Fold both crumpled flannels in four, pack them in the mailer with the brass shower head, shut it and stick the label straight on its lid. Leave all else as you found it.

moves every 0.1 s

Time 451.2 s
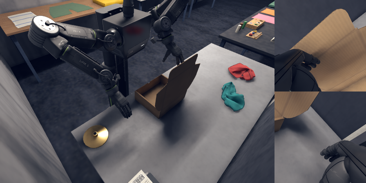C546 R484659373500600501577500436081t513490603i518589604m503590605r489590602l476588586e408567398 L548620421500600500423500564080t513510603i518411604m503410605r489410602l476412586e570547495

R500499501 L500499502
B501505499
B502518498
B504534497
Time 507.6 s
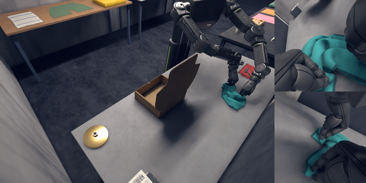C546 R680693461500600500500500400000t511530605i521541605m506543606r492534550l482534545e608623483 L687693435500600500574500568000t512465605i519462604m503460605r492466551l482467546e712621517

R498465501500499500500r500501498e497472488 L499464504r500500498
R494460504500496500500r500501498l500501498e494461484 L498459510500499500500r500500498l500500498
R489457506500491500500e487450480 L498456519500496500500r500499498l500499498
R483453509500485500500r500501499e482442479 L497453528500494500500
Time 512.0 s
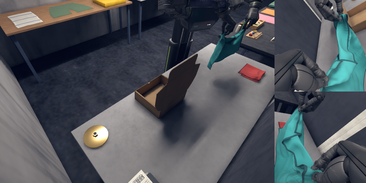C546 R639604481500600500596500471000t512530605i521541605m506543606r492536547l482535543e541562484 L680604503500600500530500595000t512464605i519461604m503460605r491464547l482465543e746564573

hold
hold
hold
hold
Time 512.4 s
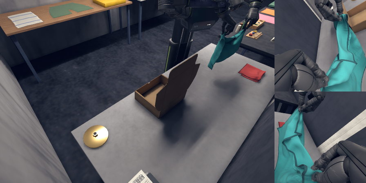C546 R639604481500600500596500471000t512530605i521541605m506543606r492536547l482535543e541562484 L680604503500600500530500595000t512464605i519461604m503460605r491464547l482465543e746564573

hold
hold
hold
hold
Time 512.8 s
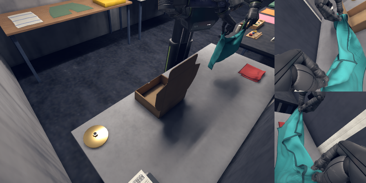C546 R639604481500600500596500471000t512530605i521541605m506543606r492536547l482535543e541562484 L680604503500600500530500595000t512464605i519461604m503460605r491464547l482465543e746564573

hold
hold
hold
hold
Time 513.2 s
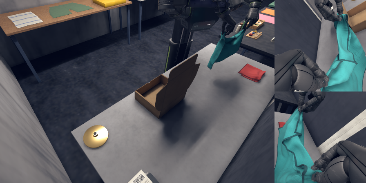C546 R639604481500600500596500471000t512530605i521541605m506543606r492536547l482535543e541562484 L680604503500600500530500595000t512464605i519461604m503460605r491464547l482465543e746564573

hold
hold
hold
hold
hold
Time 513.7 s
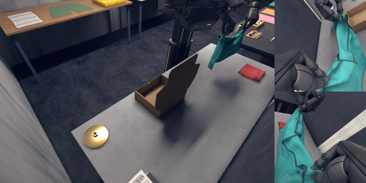C546 R639604481500600500596500471000t512530605i521541605m506543606r492536547l482535543e541562484 L680604503500600500530500595000t512464605i519461604m503460605r491464547l482465543e746564573

hold
R500506499500508500500 L500505500
R500512498500515500500 L501512499
R501517497500521500500 L502517498
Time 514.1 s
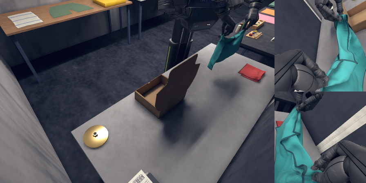C546 R639606481500600500594500465000t512530605i521541605m506543606r492536547l482535543e542562484 L680606503500600500530500595000t512464605i519461604m503460605r491464547l482465543e746565573

R502518497500523500500 L502519497e501504497
R502519497500524500500 L502520497
R502519497500524500500 L501520497
R501520497500524500500e518493495 L501520497
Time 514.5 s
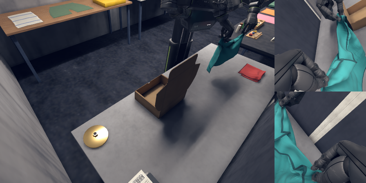C546 R639612480500600500581500442000t512530605i521541605m506543606r492536547l482535543e545560483 L681612502500600500530500595000t512464605i519461604m503460605r491464547l482465543e747566572

R502521496499522499500e521494495 L502521496
R503525495499518500500 L503525494
R504529493500514500500i496493497 L504529492
R506534489500508500500 L506534489
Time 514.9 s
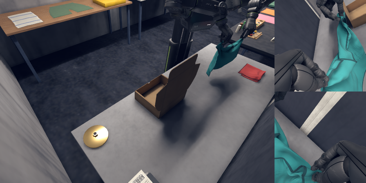C546 R640620478500600500567500426000t511531605i521541605m506543606r492536547l482535543e552559481 L682620500500600501530500595000t512464605i519461604m503460605r491464547l482465543e748569570

R507538486 L507537487
R508540484 L508539484e501512485
R509539482 L509539482e500512483
R510538479 L511537479e499511482
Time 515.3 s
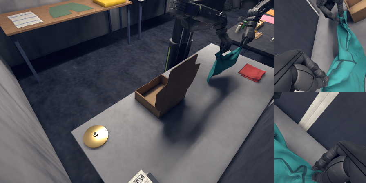C546 R643632473500600500564500423000t511531605i519541605m505543606r492536547l482535543e556566477 L685632495500600501530499595000t512464605i519461604m503460605r491464547l482465543e748573565

R512536476 L512536476e500517481
R513535473 L514535474e500519482
R514534472 L514535472499499500500e499520480
R514534471 L515534472
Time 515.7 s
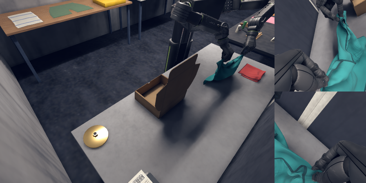C546 R648644464500600500564501423000t511531605i519541605m505543606r492536547l482535543e562573473 L689644486500600501530499595000t512464605i519461604m503460605r491464547l482465543e748579559

R514534471 L515534472499499499500
R514534471499499499500e519522493 L515533471498498499500
R515533470498498499500 L515532470498497499500
R516532469497497498500 L516532469497495499500
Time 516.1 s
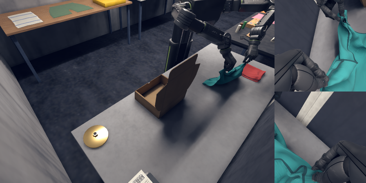C546 R653655455500600500565500424000t511531605i519541605m505543606r492536547l482535543e568580471 L695655477500600500528500596000t512464605i519461604m503460605r491464547l482465543e747584553

R517531468496496498500 L516531468496493499500
R517530466495494498500 L517530467495491498500
R517530465494493498500 L517529466494489498500e491522478
R517529465494492497500e522524498 L517529465493488498500e490523477
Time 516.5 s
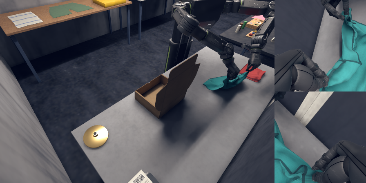C546 R659665444501600496569496428000t511531605i519542605m505543606r492536547l482535543e574588469 L700665466502600496520503598000t512464605i519461604m503460605r491464547l482465543e744590546

R517529465494492497500e524525499 L518529465493487498500e488527479
R517529465493492497500e526525501 L518529465493487498500e487529479
R518529465493492497500 L518529465493487498500
R518528465493493497500 L518529465493488498500
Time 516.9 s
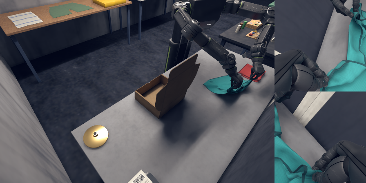C546 R665675432505599490575490435000t511531605i519542605m505543606r492536547l482535543e582596470 L707675454505599490506510599000t512464605i519461604m503461605r491464547l482465543e741598539

R518527464494494497500e532533507 L518527465494489498500
R517524465496495498500e534534510 L517523465495492498500
R518520465e538536514 L517520465497494499500
R518515465498498499500e543540519 L517516465
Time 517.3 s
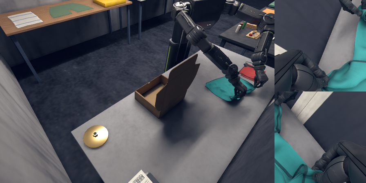C546 R670684421507599486579486440000t511531605i519542605m505543606r492536547l482535543e592606472 L713684443508599486497515599000t512464605i519461604m503461605r491464547l482465543e735606533

R518511466 L516514468t502484494
R512508476t502512495i499496498m499496497r500499501l500500501 L512508476t502490496i500502499m502503498r500500501l500501501
Rt502500498i501507500m500506499r500499503l500499503 Lt501504499i502491502m502492500r500501505l501502504
R499503498t501491500i501515501m500514500r500497506l501497505 L502499495t500514500i501484501m501482501l500501504
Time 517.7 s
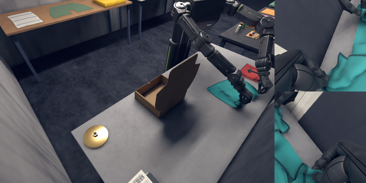C546 R676688412507599485580485441000t512531604i520543605m505545605r492535548l482535544e605618479 L717688434508599486496515599000t514465604i520459605m505459605r491465548l482466544e729609526

Rt501488500i500516500m500515500r500500505l500499504 Lt499516500i500483500m501483500r500501506l500501503
Rm500510500r500500503l500500502 Lt499513500i500487500m501487500
Rt500495500r500500502l500500501 Lt500506500i500493499m500495499r500501503l500500501
Ri500501500r500500502l500500501 Lt500501500m500499500l501500501
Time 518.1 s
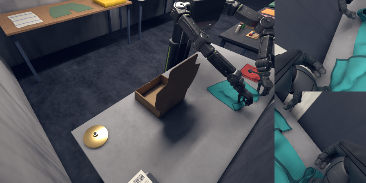C546 R676688411508599485579485441026t512520604i520559605m505559605r492534553l482533548e605619480 L717688434508599485495515599026t513480604i520442606m505441605r491466554l481467547e729609526

Rl500500501 Lr500500501l501500501
Rm500499500r500500502l500500501 Ll500500501
R498496503 L499498502l500500501
R497483505l501500501 L497485505l500500501
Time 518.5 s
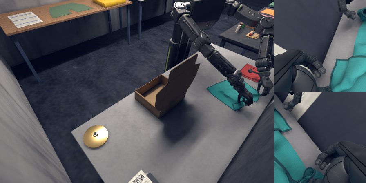C546 R676688411508599485579485441026t512519604i520558605m505558605r492534556l482533549e605619480 L717688434508599485495515599026t513480604i520441605m505441605r491466555l482467549e729609526

R495469509i500501500m500501500 L495471509t500501500
R489460516500499500500m500501500e462455475 L493461516500502500500e517472512
R482460525501497501500t500499500m500501500e454455478 L490460525501504500500i500499500m500499500
R473466534503494501500i500501500m500501500 L488466537503506501500t500501500
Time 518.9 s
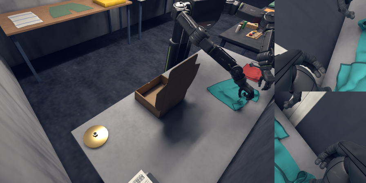C546 R673677415507599485580485442028t512519604i520559605m505559605r492534556l482533550e596606473 L715677439508599485498515599027t513481604i520441605m505441605r491466555l482467549e734602530

R467472541504491502500t500498500i500502500m500502500 L486474548505508501500t500502500i500498500m500498500
R463478546505489503500 L484479555506510502500
R461481549505489504500t500498500e447473495 L483482559506512502500t500502500i500498500m500498500e523479535
R461481550505488504500i500501500m500501500e451473499 L483483560506512502500e519479536
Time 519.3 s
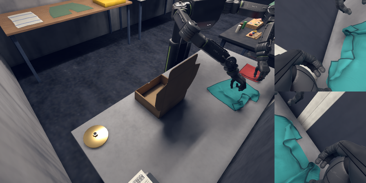C546 R661670429506599490586490451031t512517604i520561605m505561605r492534556l482533550e578596469 L711670456505599489508510599031t513483604i520439605m505439605r491466555l482467549e742595541

R460482550505488504500t500498500i500502500m500502500e453474503 L483483560506512502500t500502500i500498500m500498500
R460482550506488503500i500501500e457475505 L483483560506512502500
R460483549506488504500t500498500i500502500m500502500 L483483560507512502500t500502500i500498500m500498500e516492542
R461482549506488504500i500501500 L483483560507512502500
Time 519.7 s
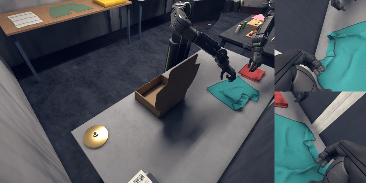C546 R650665442503600495592495460035t512516604i520563605m505563605r492534556l482533550e562588470 L706665472502600494519506598034t512484604i520437605m505437605r491466555l482467549e748589554

R462483547505488504500 L483484558507511502500e512503543
R472488536504491503500 L487488543505509502500e509504534
R484493522 L492493525e505504520
Le501502506
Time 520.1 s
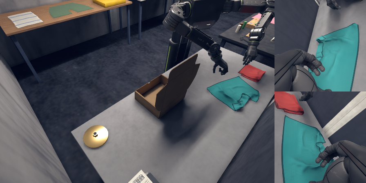C546 R640660455501600499595499470036t512515604i520563605m505564605r492534556l482533550e552583473 L702660487500600499529501596036t512485604i520436605m505436605r491466555l482467549e751590566

hold
hold
R499499501
hold
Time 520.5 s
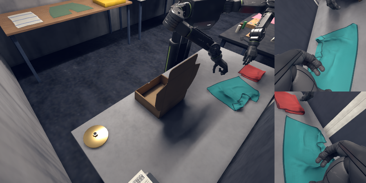C546 R640661455500600500596500471036t512515604i520563605m505564605r492534556l482533550e552583474 L702661487500600500529500596036t512485604i520436605m505436605r491466555l482467549e751590566

R498507499 L501507500
R499526495500498500500 L506526496500501500500
R499544491500496500500e509533494 L511544493500503500500
R499555489500495500500 L514555491
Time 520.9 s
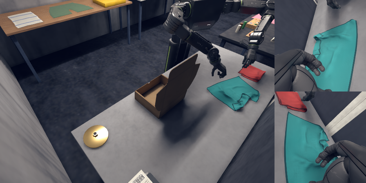C546 R640669453500600500596500473036t512515604i520563605m505564605r492534556l482533550e553587473 L704669486500600500531500595036t512485604i520436605m505436605r491466555l482467549e751593564

R498557489500496500500 L513557492500503500500
R498554493 L509554495
R498548497 L505548498499502499500
R499542499 L502542500
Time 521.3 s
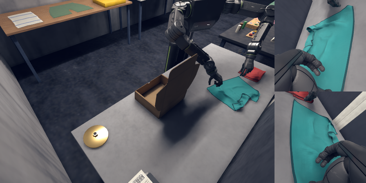C546 R639686450500600500597500476036t512515604i520563605m505564605r492534556l482533550e557599472 L707686484500600500533500594036t512485604i520436605m505436605r491466555l482467549e749600559

R499535500e509527501 L500535501
R499528500e506524502 L499527501
R499519501e503519502 L499519501500500500500
R499511501e501512502 L499510501
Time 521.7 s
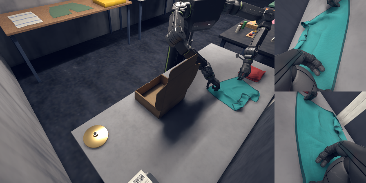C546 R639695450500600500597500476036t512515604i520563605m505564605r492534556l482533550e559606472 L707695484500600500534500594036t512485604i520436605m505436605r491466555l482467549e748606556

hold
hold
R499501501500499500500t501500500
hold
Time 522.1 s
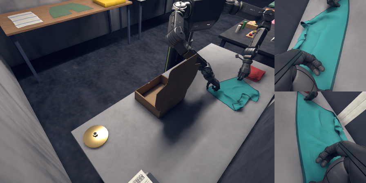C546 R639696450500600500597500476036t512515604i520563605m505564605r492534556l482533550e559608472 L707696484500600500534500594036t512485604i520436605m505436605r491466555l482467549e747607556

hold
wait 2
Rt501502500i500498500m500498500 Lt500498500i500502500m500502500l501501501
Rt500505500i500495500m500495500 Lt500495500i500504500m500505500
Ri500495500 Li500504500
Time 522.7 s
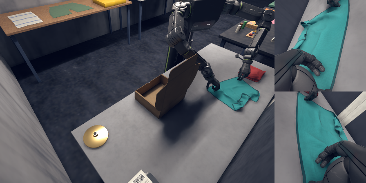C546 R639696450500600500597500477033t513516604i520562605m505562605r492534556l482533550e560607472 L707696484500600500534500594033t512484604i520438605m505438605r491466555l482467550e747607556

Ri500495500m500495500 Lt500496500i500504500m500504500
Rt500504500i500495500m500495500 Lt500496500i500504500m500505500
Ri500495500m500495500 Li500504500
Rt500504500i500494500m500495500 Lt500496500i500504500m500505500
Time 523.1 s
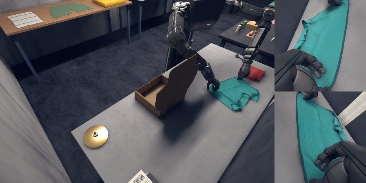C546 R639696450500600500597500477023t512520604i520556606m505555605r492534556l482533550e560607472 L707696484500600500534500594023t512479604i520443605m505444605r491466555l482468550e747607556

Rt500504500i500494500m500495500 Lt500496500i500504500m500505500
Rt500504500i500493499m500495500 Lt501496500i500504500m500505500
Rt500504500i499492499m500495500 Lt501496500i500505500m500505500
Rt500504500i499493499m500495500 Lt500496500i499506500m500505500
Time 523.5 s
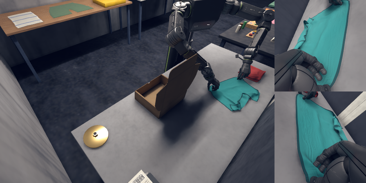C546 R640696450500600500597500477014t512524604i521551606m505549605r492534556l482533550e560607472 L707695484500600500534500594015t513475604i521445606m505449605r491466555l482468550e747607556

Rt500504500i499494500m500495500 Lt500496500i499506500m500505500
Rt500504500i499493500m500495500 Lt500496500i499507499m500505500
Rt500505500i499493499m500495500 Lt500496500i499502499m500505500
Rt500505500i500491498m500495500 Lt500495500m500505500
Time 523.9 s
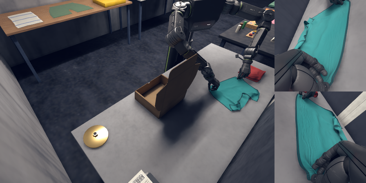C546 R640695450500600500597500477005t512528604i520547607m505544606r492534556l482533550e560607472 L707695484500600500534500594007t513471604i520448606m505455605r491466555l482468550e747607556

Rt500505500i500494498m500494499 Lt500495500m500505500
Rt500505500i499497499 Lt500495500m500505500
Rt500507499m500498499 Lt500495500
Rt501507498i498495498m499495498r500500499 L500502501t500494500m500501500
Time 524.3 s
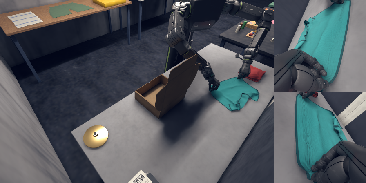C546 R640695450500600500597500477000t512530605i520543606m506542606r492534556l482533550e560607472 L707695484500600500534500594001t513467605i519448605m506459606r491466555l482468550e747607556

Rt501513495i498491496m499492496r500500497l500500499 Lt500492499m499501499
Rt502518493i497489496m498489495l500500498 Lt500493498i500502500m499505498
Lt500487496i500506499m499508497r500500498l500499498
Rr500500498l500500498 Lt501483493i499509498m499510495l500500498
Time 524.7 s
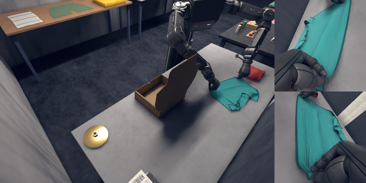C546 R640695450500600500597500477000t513530605i522540605m507541607r492534553l482533548e560607472 L707695484500600500534500594000t514462605i520451605m506460606r491466555l482467550e747607556

Rr500500498l500500498 Lt500484494m498510495r500500497l501500498
Rr500500498 Lt500486494i499506498l501500498
Rr500500498l500501498 Lr500500498
R499501502r500500498 L500500501r500500498l500500498
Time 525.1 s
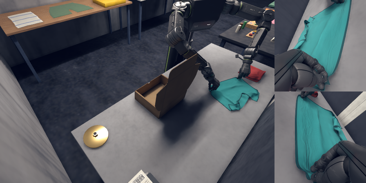C546 R640695450500600500597500477000t513530605i522540605m507541607r492534551l482533546e560607472 L707695484500600500534500594000t515457604i520452605m505466603r492466552l483467547e747607556

R498492502r500500498l500501498 L500491501m499502498r500500498l500500498
R498481502r500500498 L500481501r500500498
R498470502r499501498l500501498 L499470501r500500498l500499498e505479505
R498464503 L498464502r500499498e505477506
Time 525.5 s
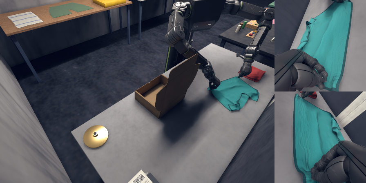C546 R639693450500600500597500477000t513532605i520536604m507541607r492534549l482535544e558605472 L707693484500600500534500594000t514457603i520451605m505467602r492466550l482467545e748604557

R497458507500501500500 L496458506r500499498e505474508
R495453510r500501499 L493453509l500499499
R493447515500502500500 L490448513r500499499
R490443518r500501499e476469508 L486443516t499496497i499504498m500496501e504485513
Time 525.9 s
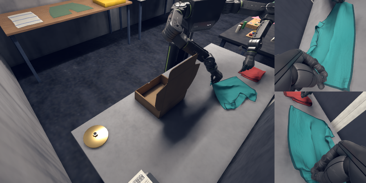C546 R638677452500600500597500475000t513532605i520536604m507541607r492535547l482535543e552597473 L706677486500600500534500594000t514457603i520451605m505467602r492465548l482465543e750596562

R489441521500502500500e475468510 L485441518r500499500l500500501e505479524
R488440522500502500500e476469511 L485440519l501500500e504479525
R488441522501502500500e476471513 L485441519t499502501i499502500m501495503r500499499l500500499e503481523
R488441522501502500500e477472514 L485441519t499502501r500500501l500500501e501484521
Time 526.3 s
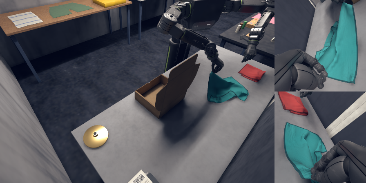C546 R635658459500600499596500473000t513532605i520537604m507541607r491536547l482535543e543587476 L701658491500600500534500594000t514457602i520451605m504466601r492464548l482465543e752589570

R488441522501502500500 L484441519500499500500i500502500m500495503e500485518
R488440522 L484440520i500502499r500501502l501501502
R488440522500502500500 L484440520r500501502
R488441523 L484440520i499502499m501495502l500501501
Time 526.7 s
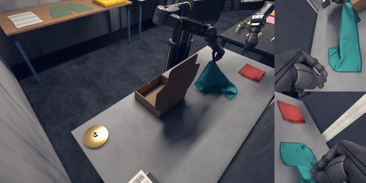C546 R631639465500600500596499471000t513532605i520537604m507541607r491536547l482535543e536579482 L696639497500600499533501595000t514458603i520450605m504465602r492465550l482466545e752585577

R488441523500502500500 L484441520l500500501
R488440523501502500500 L484441519
R488440523501502500500e487478518 L484441520
R488442522501502501500e489478517 L485443519t498501500
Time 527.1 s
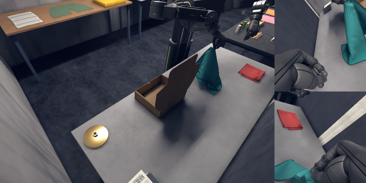C546 R628622471501600499595499469000t513532605i520537604m507541607r491536547l482535543e530573487 L692622503500600499533500595000t515458603i520450605m505464602r492466550l482466546e751580580

R491457517 L488457515
L493474509
R498490504
hold
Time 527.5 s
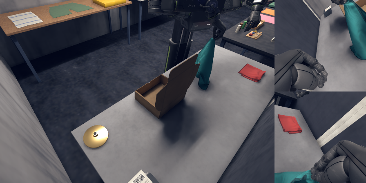C546 R625609476500600500595500467000t513532605i520537604m507541607r491536547l482535543e528568490 L688609507501600499533500595000t515458603i520450605m505464602r492465550l482466546e750577580

hold
hold
hold
hold
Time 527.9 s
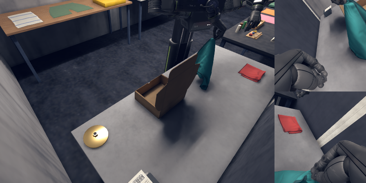C546 R625609476500600500595500468000t513532605i520537604m507541607r491536547l482535543e528568490 L688609507500600500533500594000t515458603i520450605m505464602r492465550l482466546e750577580

R500500502
hold
hold
hold
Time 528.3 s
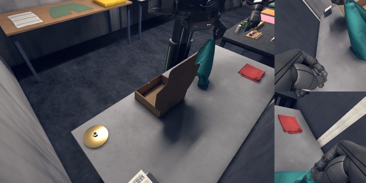C546 R625609476500600500595500468000t513532605i520537604m507541607r491536547l482535543e528568490 L688609507500600500533500594000t515458603i520450605m505464602r492465550l482466546e750577580

hold
Lm500496503
R499499501
hold
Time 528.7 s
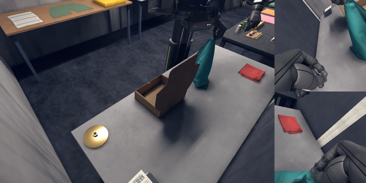C546 R625609476500600500595500468000t513532605i520537604m507541607r491536547l482535543e528568490 L688609507500600500533500594000t515458603i520450605m505464602r492465550l482466546e750577580

hold
hold
Lm500497502
hold
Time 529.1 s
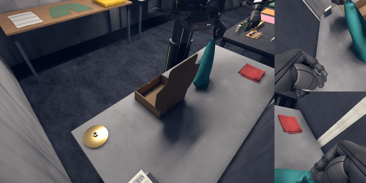C546 R625609476500600500595500468000t513532605i520537604m507541607r491536547l482535543e528568490 L688609507500600500533500594000t514458603i520450605m504464603r492465550l482466546e750577580

hold
hold
Lm501496502
hold
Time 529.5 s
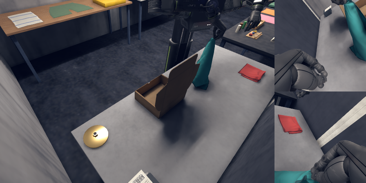C546 R625609476500600500595500468000t513532605i520537604m507541607r491536547l482535543e528568490 L688609507500600500533500594000t514458603i520450605m504464603r492465550l482466546e750577580

hold
hold
hold
hold
